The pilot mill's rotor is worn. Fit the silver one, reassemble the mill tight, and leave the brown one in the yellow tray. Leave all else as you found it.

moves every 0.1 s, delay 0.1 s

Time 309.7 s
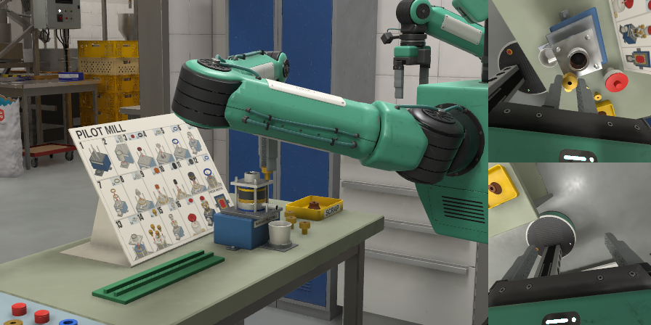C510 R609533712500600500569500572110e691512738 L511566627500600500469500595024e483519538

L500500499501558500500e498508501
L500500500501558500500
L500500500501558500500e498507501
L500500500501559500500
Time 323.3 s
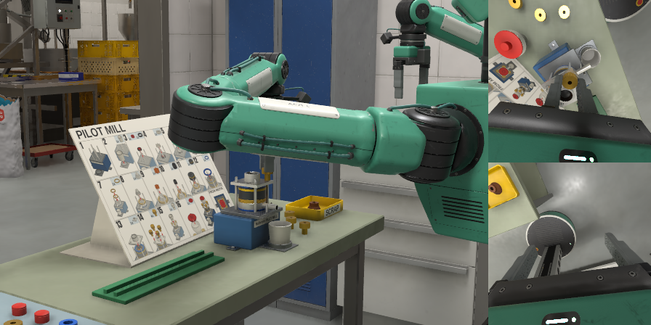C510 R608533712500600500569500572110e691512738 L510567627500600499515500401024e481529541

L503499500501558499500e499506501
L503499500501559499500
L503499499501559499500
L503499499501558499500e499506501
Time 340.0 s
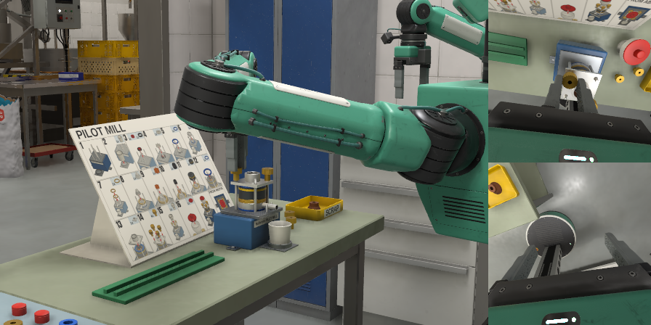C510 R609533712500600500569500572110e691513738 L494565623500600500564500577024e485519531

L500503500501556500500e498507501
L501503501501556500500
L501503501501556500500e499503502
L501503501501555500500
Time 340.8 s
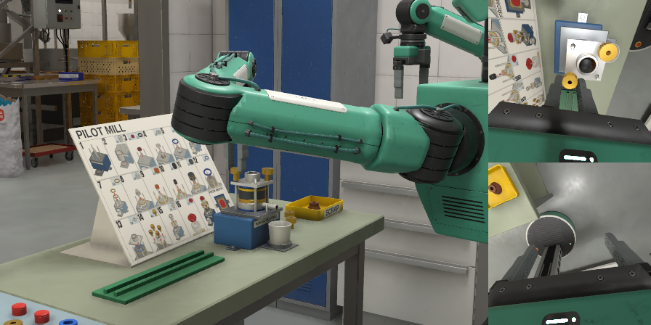C510 R608533712500600500569500572110e691512738 L493566623500600500571500429024e483524532

L503503500501556500500
L503502500500556500500e498506502
L503502500500556500500
L503502500500556499500e499503502
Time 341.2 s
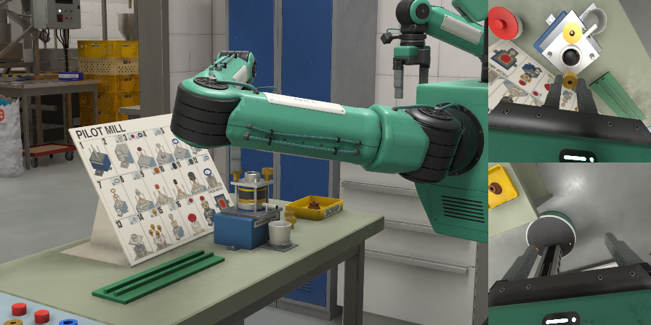C510 R608533712500600500569500572110e691512738 L493566623499600500495500400024e483526532

L503502499500556499500
L503502499500555500500
L503502499500555500500
L503502498500556499500e499504501
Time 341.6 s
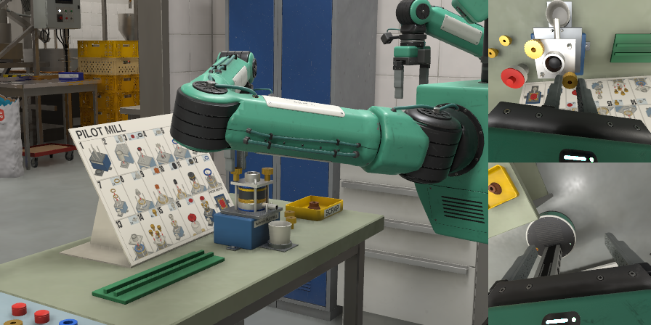C510 R609533712500600500569500572110e691513738 L493566624499600500423500436024e483527532

L503502498500552499500
L502502498500533500500
hold
hold
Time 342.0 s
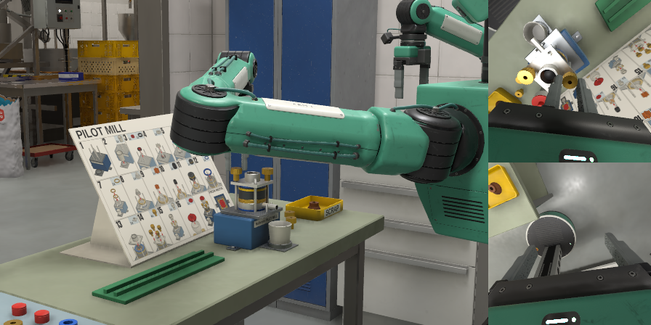C510 R609533712500600500569500572110e691512738 L494566624499600501400500490024e482529532

hold
L502502498499476499512
L502502498499452499500e500497500
L502502498500443499500
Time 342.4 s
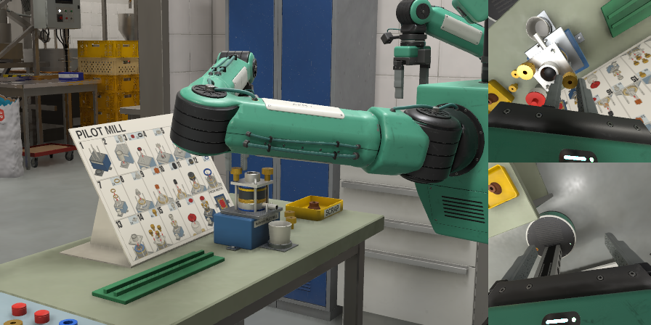C510 R608533712500600500569500572110e691512738 L494566624500600500410500457024e483528532

L502502498500441499500e501496500
L502501498499441499500
L501499499499442500500
L501499500500442500500e501493501
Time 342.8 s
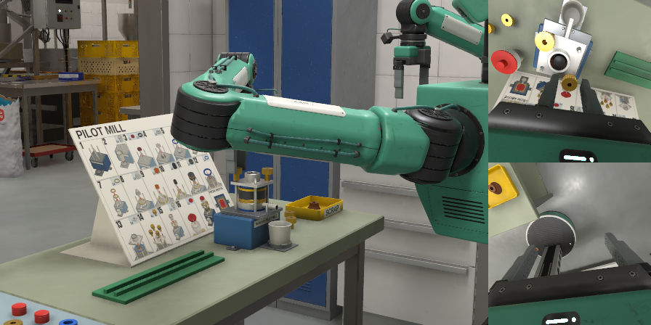C510 R609533712500600500569500572110e691513738 L494566623500600500466500406036e483527532

L501499500500442500500
L501499499500442500500
L501499499500442500500e501495501
L501499499500442500500
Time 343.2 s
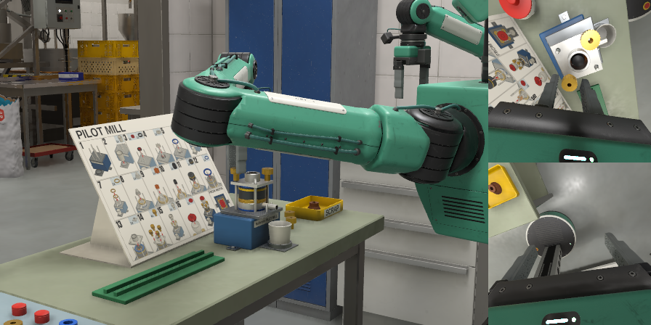C510 R609533712500600500569500572110e691512738 L494566623500600500550500414036e483525532

L501499499500442500500
L501499499499442499500e500496502
L500499499499442499500
L501499500500441500500e501494501
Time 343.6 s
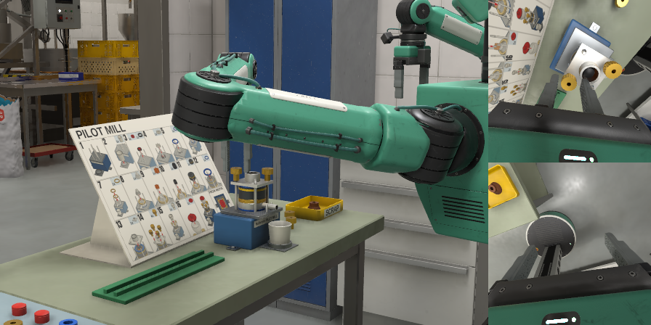C510 R609533712500600500569500572110e691512738 L494566623500600500599499483036e484523531

L501500500500441500500
L501499499500442500500e501495501
L500499499500442500500
L501499499500442500500e502492501
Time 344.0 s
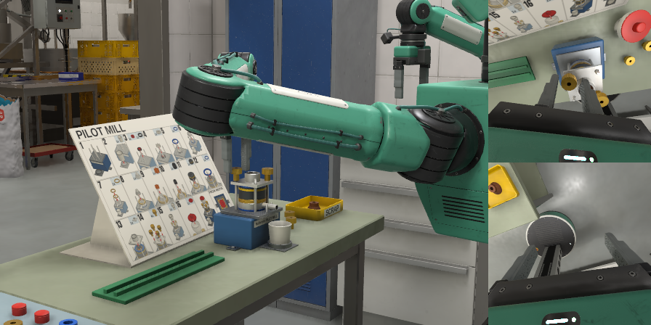C510 R609533712500600500569500572110e691512738 L494566624500600500575500566036e484521531

L501499499500442500500
L501499500500442500500
L501499500500442499500e501495502
L501499499500442499500
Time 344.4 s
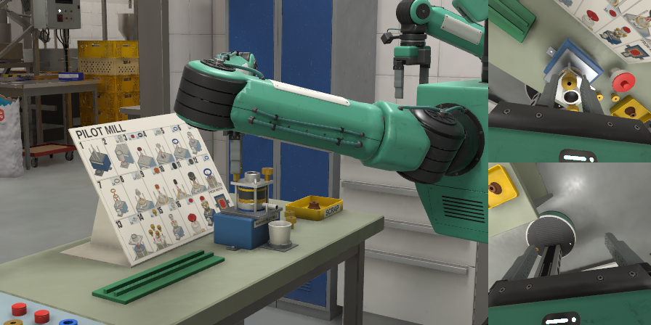C510 R609533712500600500569500572110e691512738 L494566624500600500497500600036e485519531

L501499499499442500500
L501500499499442500500e501494502
L500499500500446500500
L501499499500466500500
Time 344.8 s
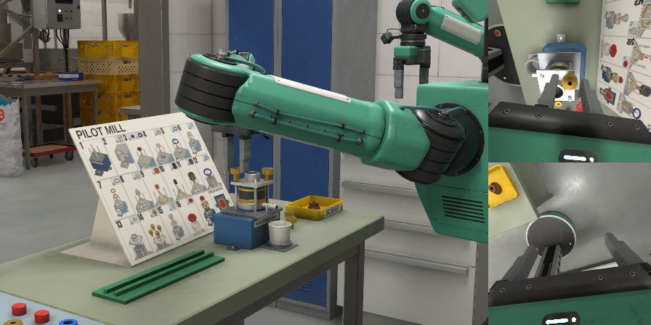C510 R608533712500600500569500572110e691512738 L494566624500600500422500562036e486516531

L501499499500488500500
hold
hold
L501499499500524500464e500499501
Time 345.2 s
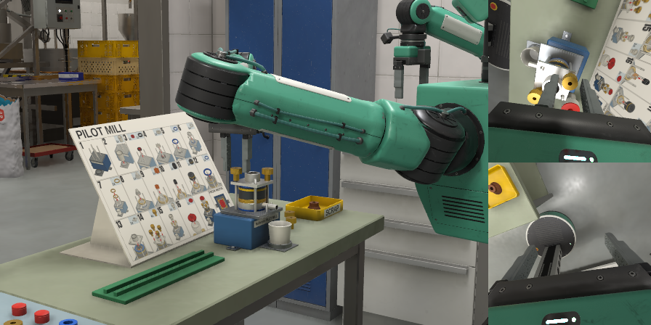C510 R609533712500600500569500572110e691512738 L494566624500600500411500545036e486515531

L501499499501549501500
L501499499501558501500
L500500499500558500500e498504503
L500500500500558500500
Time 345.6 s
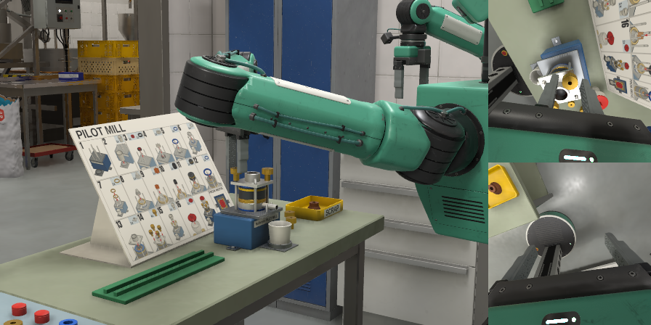C510 R609533712500600500569500572110e691513738 L494566624500600500460500592036e485517530

L501499500500558500500
L501499500500558500500
L501499500501558500500e499503501
L501499500501558500500
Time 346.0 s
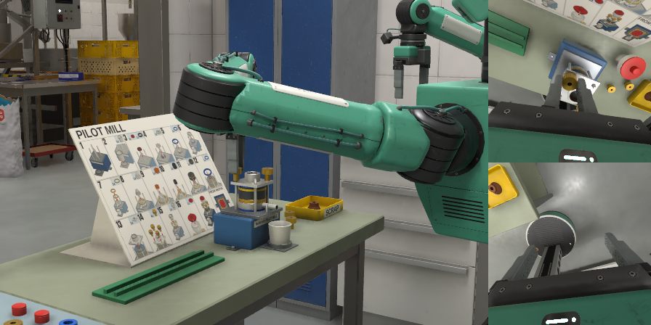C510 R608533712500600500569500572110e691512738 L494566623500600500545500589024e485520531

L501499500501558500500
L501499500501559500500
L501499500501559500500e499503502
L501499500501558500500
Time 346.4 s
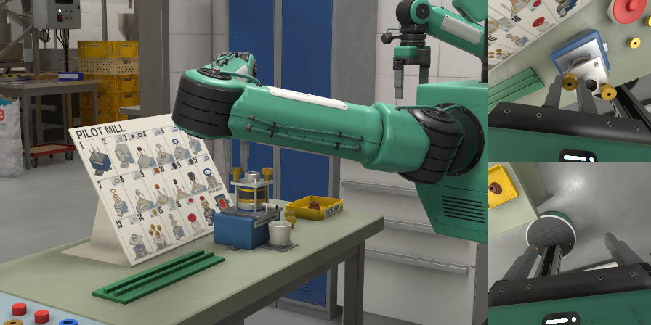C510 R608533712500600500569500572110e691512738 L494566623500600500598500522024e484522531

L502499500501558500500
L502499500501558500500
L502499500501558500500e499504502
L502499500501558500500
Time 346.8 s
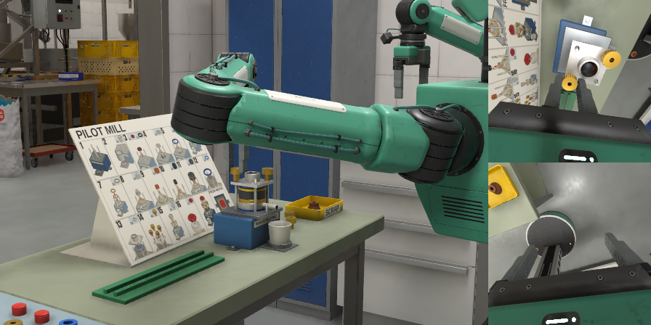C510 R608533712500600500569500572110e691512738 L494566623500600500579500439024e483524532

L502499500501559500500
L502499500501559500500e499504502
L502499500501558500500
L502499500501558500500
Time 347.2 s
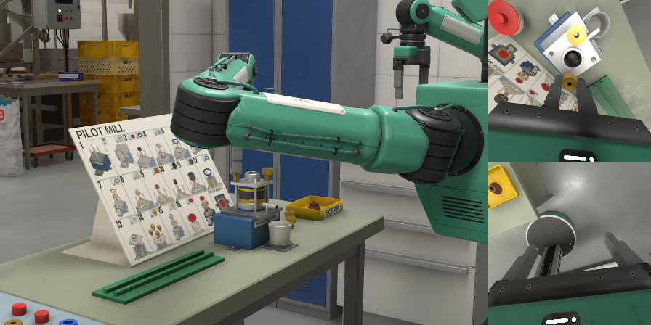C510 R608533712500600500569500572110e691512738 L494566623500600500503500400024e483526532

L502499500501558500500e499504502
L502499500501558499500
L502499500501559499500
L502499500501559500500e499504502
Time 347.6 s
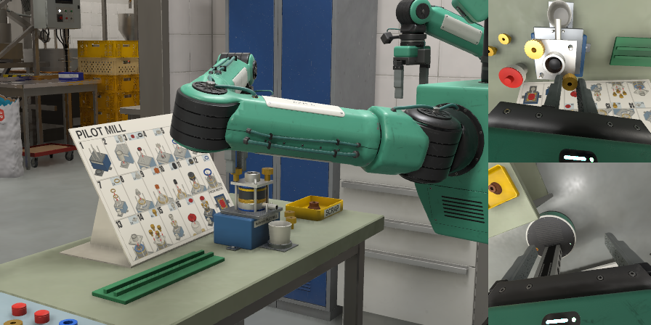C510 R608533712500600500569500572110e691512738 L494567624500600500425500434024e483528532

L502499500501554500500
L502499500500533499500
L502499499500512499500
hold
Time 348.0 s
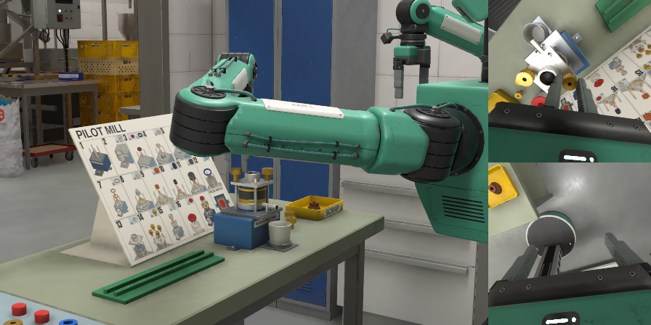C510 R608533712500600500569500572110e691512738 L494567624500600500400500490024e482529533

hold
L502499500500475500512
L502499500500451500500e500496500
L501499500500442499500
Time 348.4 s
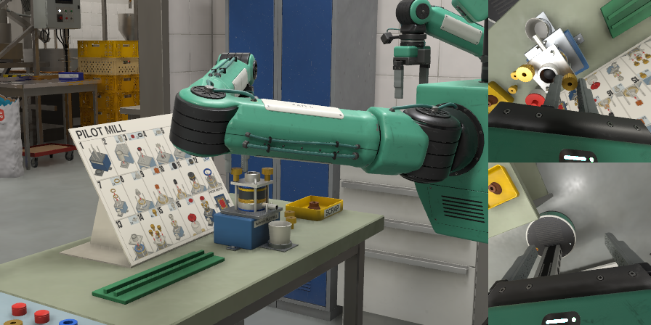C510 R608533712500600500569500572110e691512738 L494567624500600500406500467035e482529533

L501498499500441499500e501495499
L501500499500442500500
L500499499500442500500e501495500
L500499499500442500500
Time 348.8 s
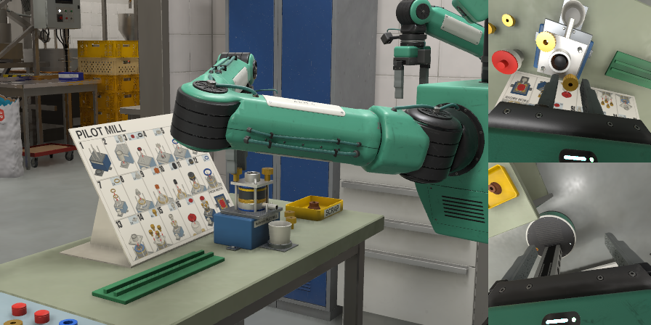C510 R609533712500600500569500572110e691512738 L494566624500600500465500406036e483527532

L501499499499442500500
L501499499499442500500e501493501
L501499499500441500500
L501499500500441500500
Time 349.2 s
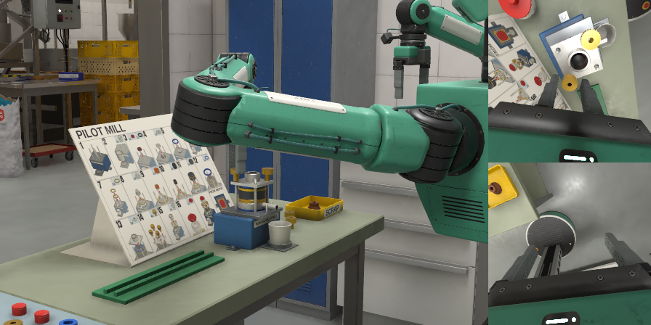C510 R608533712500600500569500572110e691512738 L494566624500600500550500414036e483525532

L501499499500442500500e501494501
L501499499500442500500
L501499499500442500500
L501500499499442499500e500497502
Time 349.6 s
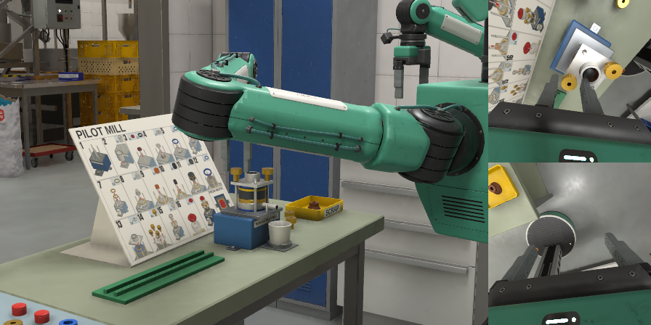C510 R609533712500600500569500572110e691512738 L494566624500600500599500484036e484523531

L501500500500442499500
L501499500500442500500e501495501
L500499499499442500500
L500499499499442500500e501494501
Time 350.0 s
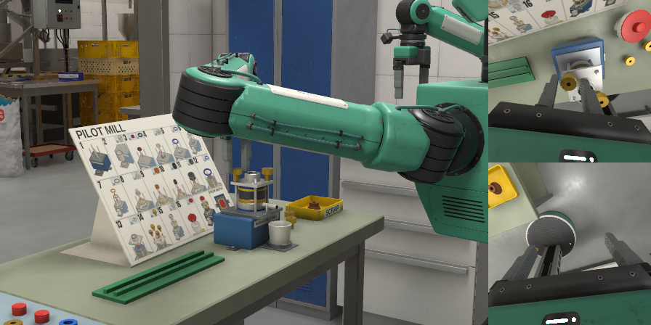C510 R609533712500600500569500572110e691512738 L494566624500600500575500566036e484521531

L501499499500442500500
L501499499500442500500e502493500
L501499499500442500500
L501499499500442500500
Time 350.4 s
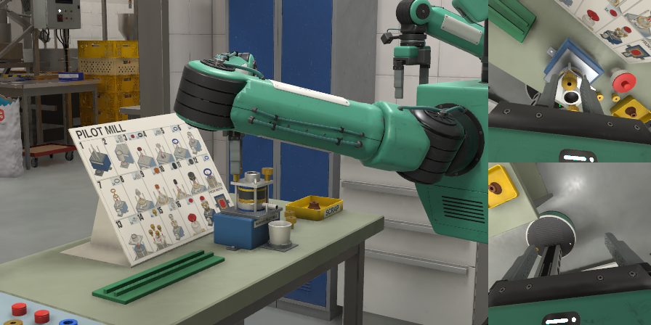C510 R609533712500600500569500572110e691513738 L494567624500600500498500600036e485519531

L501499499500442500500e501495501
L501499499500441500500
L501499500500446500500e502492501
L501500499500466500500
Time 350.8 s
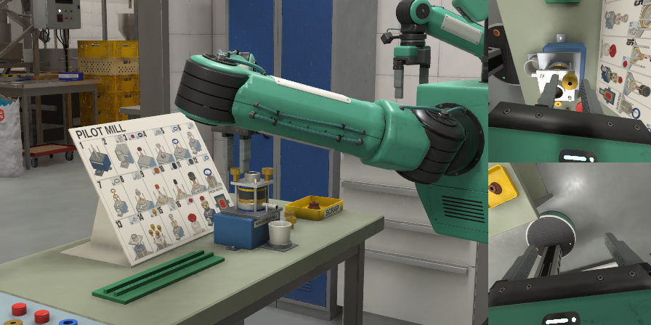C510 R609533712500600500569500572110e691512738 L494566624500600500422500562036e486516530

hold
hold
L500499499500500500500
L500499500500504500464
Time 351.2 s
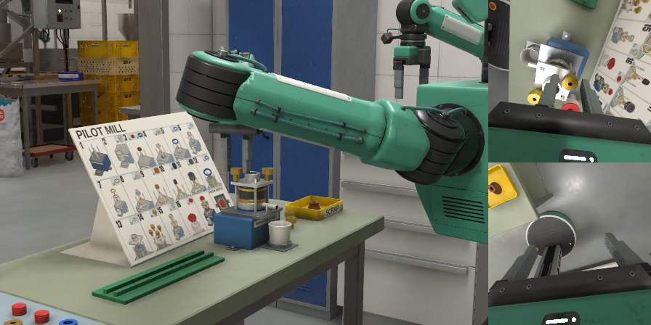C510 R609533712500600500569500572110e691513738 L494566623500600500411500545036e486515530

L501499500500525500500
L501499499500546500500
L501499499500556500500e498505502
L501499499501558500500
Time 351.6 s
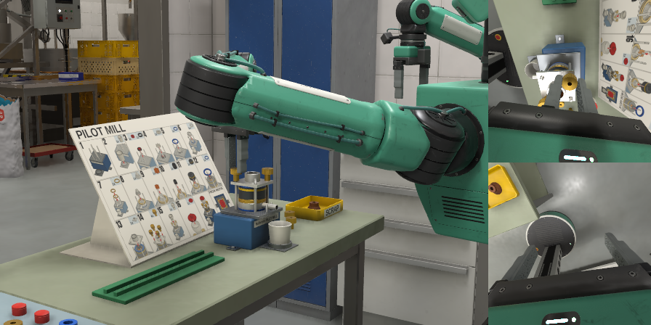C510 R608533712500600500569500572110e691513738 L494566624500600500450500587023e485517531

L501499499501559500500
L501499500501559500500e498504502
L501499500501558500500
L501499500501558500500
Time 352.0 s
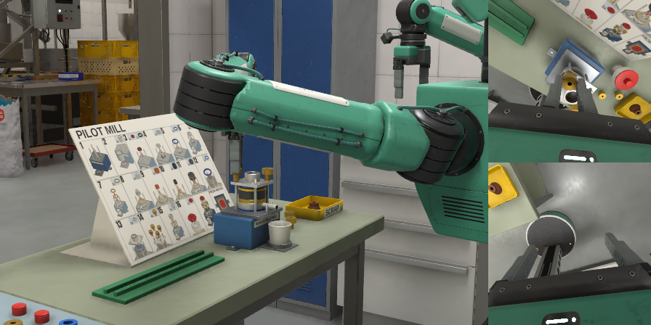C510 R608533712500600500569500572110e691512738 L494566623500600500525500597023e485519531

L501499500501558500500e499504501
L501499500501558500500
L501499500501558500500
L501499500501558500500e498506501
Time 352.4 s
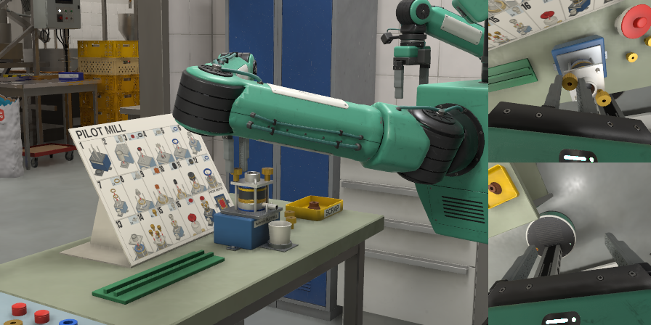C510 R608533712500600500569500572110e691513738 L494566623500600499594500533023e484522531

L501499500501559500500
L501499500501559499500e499504501
L501499500501558499500
L502499500501558500500
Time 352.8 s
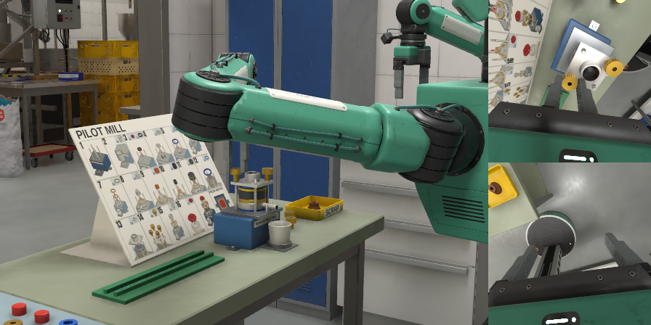C510 R609533712500600500569500572110e691512738 L494567623500600500591500457023e484523531

L502499500500558500500e498505502
L502499500500558500500
L502499500501558500500e499504502
L502499500501559500500
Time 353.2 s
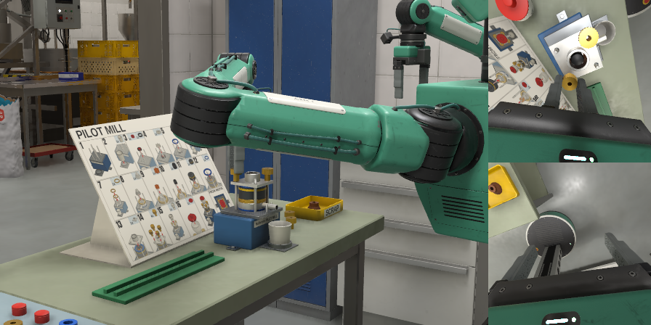C510 R608533712500600500569500572110e691512738 L494567623500600500525500403023e483525532

L502499500501559500500e499504502
L502499500501558500500
L502499500501558500500
L502499500501558500500e499504501
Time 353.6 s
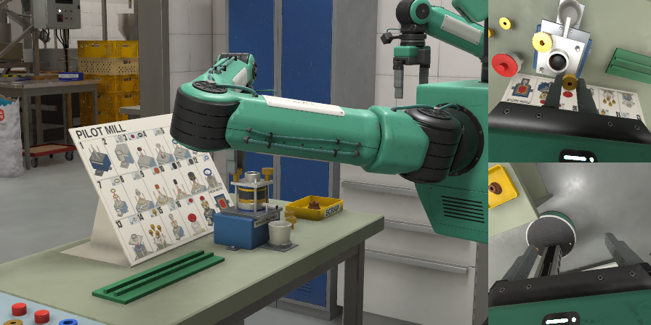C510 R608533712500600500569500572110e691512738 L494567624500600500442500419023e483527532

L502499499501558500500
L502499499501555500500
L501499499500534499500
L501499499500512499500
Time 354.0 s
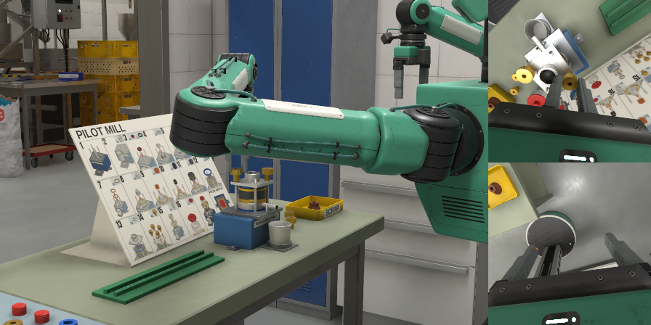C510 R608533712500600500569500572110e691512738 L494567624500600500401500487023e482529532

hold
hold
L501499499500475500512e501494500
L501499499500451500500
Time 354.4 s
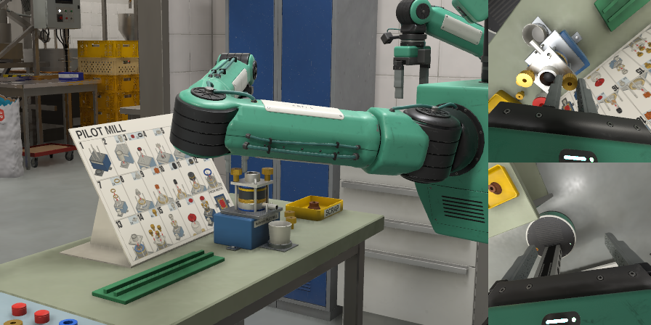C510 R609533712500600500569500572110e691512738 L494567624500600500401500486023e482530533

L501499499500443499500
L501499500500442499500e500496501
L501499500500441500500
L501499499500442500500
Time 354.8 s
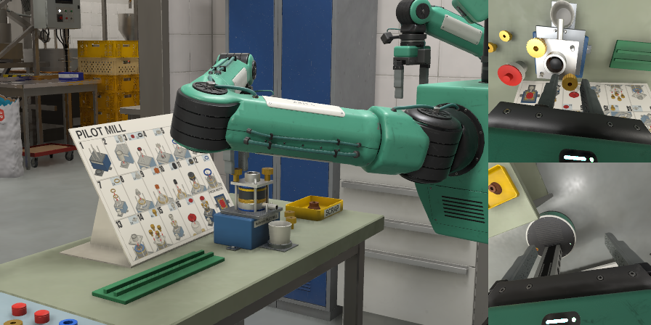C510 R608533712500600500569500572110e691512738 L494566624500600500446500416035e483528532

L501500499500442500500e501495500
L501499499499442500500
L501499499499442500500
L501499500500442500500e501495501
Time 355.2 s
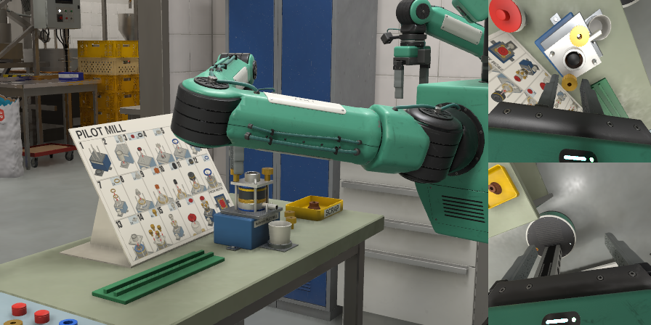C510 R609533712500600500569500572110e691512738 L494567623500600500530500405035e483526532

L501499500500442500500
L501499499500442500500
L501499499500442500500e501494501
L501499499500442500500
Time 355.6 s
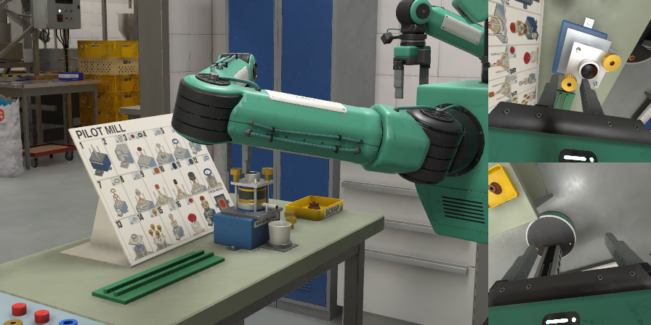C510 R609533712500600500569500572110e691513738 L494567624500600500593500462035e484524531

L501499499500442500500
L501500499500441499500e501495501
L500499499500441499500
L500499499499442500500
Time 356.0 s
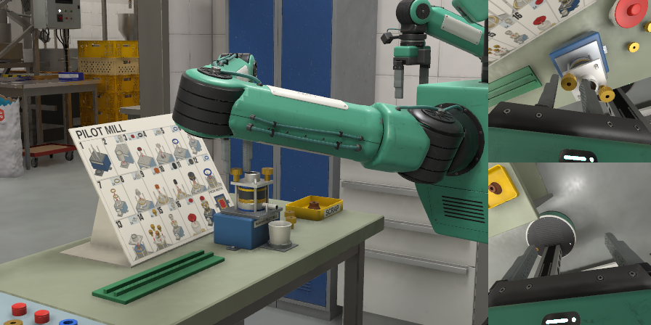C510 R608533712500600500569500572110e691512738 L494567624500600500588500548035e484522531

L501500499499442500500e501494502
L501499500500442500500
L501498500500442500500
L501499499500442500500e501495500
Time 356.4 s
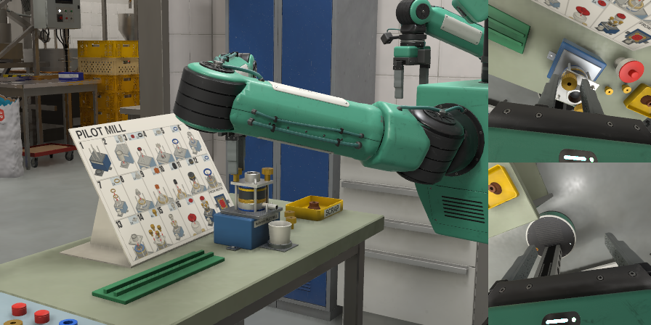C510 R609533712500600500569500572110e691513738 L494567624500600500519500598035e485519531

L501499499500442500500
L501499499500442500500e502492500
L501500499500442500500
L501499499500446500500
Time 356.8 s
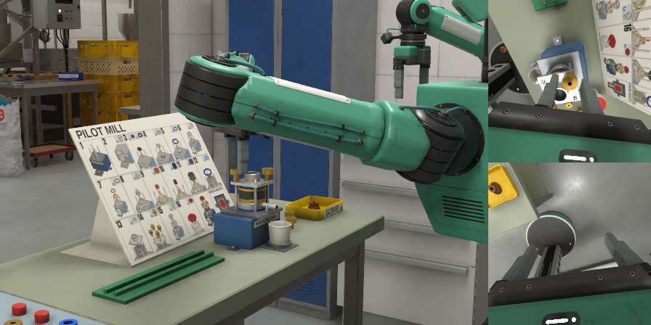C510 R609533712500600500569500572110e691512738 L494567624500600500437500577035e485517531

L500499499500466500500
L500499499500488500500
L501499499500498500500
hold
